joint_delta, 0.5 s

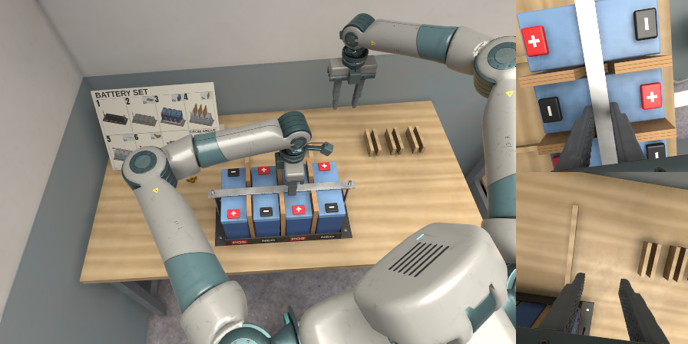R joints 112 23 -122 70 -63 77 49, 735 -199 247, 0 0 -100, -18 -98 0, 50. L joints 91 22 -89 112 91 -91 -10, 518 35 183, 0 0 -100, -98 18 0, 24. Torso joints 678. Base. Camera 14 195 1072, 55 -7 -84, -22 -97 -6

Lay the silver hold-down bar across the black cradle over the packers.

L503500502500504498495514 B500500500
